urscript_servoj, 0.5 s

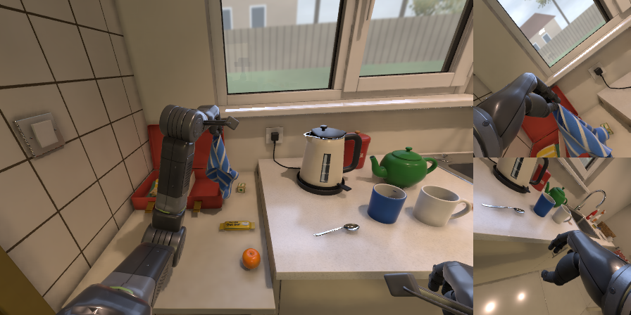R joints 83 30 -71 129 37 -103 80, 455 -57 983, 24 1 -97, 97 5 24, 49, tips 15 15 124, 24 79 125, 6 79 125, -10 40 66, -21 39 60. L joints 54 41 11 114 11 -94 15, 510 512 1176, 54 33 -77, -65 -41 -64, 0, tips 13 -39 125, 25 -46 124, 4 -48 126, -10 -43 56, -22 -42 51. Torso joints 243. Base. Head 41 22. Camera 107 63 1364, 66 61 -43, 66 -75 -6
servoj([1.4428, 0.5318, -1.2464, 2.2517, 0.6432, -1.7931, 1.3897]) # right
rq_move(124) # right
set_thumb([0.015, 0.015, 0.124]) # right
set_index([0.024, 0.079, 0.125]) # right
set_middle([0.006, 0.079, 0.125]) # right
set_ring([-0.010, 0.040, 0.066]) # right
set_little([-0.021, 0.039, 0.060]) # right
servoj([0.9411, 0.7163, 0.2005, 1.9901, 0.1948, -1.6386, 0.2544]) # left
rq_move(255) # left
set_thumb([0.013, -0.039, 0.125]) # left
set_index([0.025, -0.046, 0.124]) # left
set_middle([0.004, -0.048, 0.126]) # left
set_ring([-0.010, -0.043, 0.056]) # left
set_little([-0.022, -0.042, 0.051]) # left
set_torso([0.243])
set_base([0.000, 0.000, 0.0000])
set_head([0.7199, 0.3775])

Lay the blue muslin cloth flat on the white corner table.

rq_move(123) # right
set_thumb([0.015, 0.014, 0.124]) # right
set_index([0.024, 0.078, 0.125]) # right
set_middle([0.006, 0.078, 0.125]) # right
servoj([0.9665, 0.6893, 0.1593, 1.9622, 0.1972, -1.6067, 0.2538]) # left
set_thumb([0.017, -0.059, 0.118]) # left
set_index([0.021, -0.038, 0.121]) # left
set_middle([0.005, -0.038, 0.121]) # left
set_little([-0.021, -0.041, 0.051]) # left
set_base([0.001, -0.005, 0.0362])
